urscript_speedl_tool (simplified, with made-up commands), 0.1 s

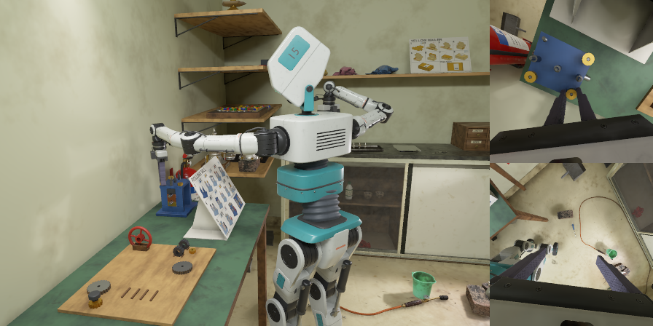R 444 320 1868, 0 100 0, 81 0 58, 128. L -415 493 1628, 0 100 0, 38 0 -92, 26. Base. Camera 659, -1 24 97, 100 2 0

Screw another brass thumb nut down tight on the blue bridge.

right: speedl(in_tool([0.000, 0.000, 0.000, 0.00, 0.00, 0.00]), a=5)
right: rq_move(0)
left: speedl(in_tool([0.000, 0.000, 0.000, 0.00, 0.01, 0.60]), a=5)
left: rq_move(174)
set_base([0.000, 0.000, 0.00])
